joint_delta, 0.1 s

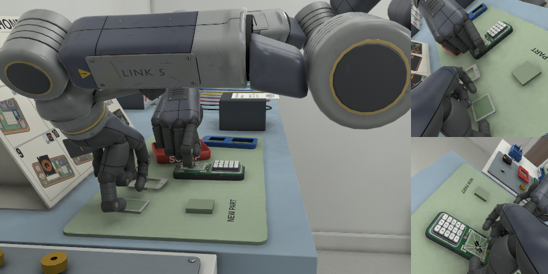R joints 23 48 -66 62 78 -76 -68, 483 -34 23, -9 -1 -100, -9 100 0, 30, tips 16 16 107, 16 78 107, 6 44 74, -10 40 66, -22 39 59. L joints -2 43 8 46 31 -96 -92, 538 106 14, -8 0 -100, 3 100 0, 31, tips 15 -15 107, 16 -79 108, 6 -43 74, -10 -40 66, -22 -39 60. Torso joints 678. Base. Camera 334 584 243, 20 -94 -26, -98 -20 -2

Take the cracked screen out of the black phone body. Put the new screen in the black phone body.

R496498501493499504496495t501505499i501495500m500500500r500500500l500500500 L501500500491500508495495t501495499i501505499m500500501r500500500l501500500 B500500500
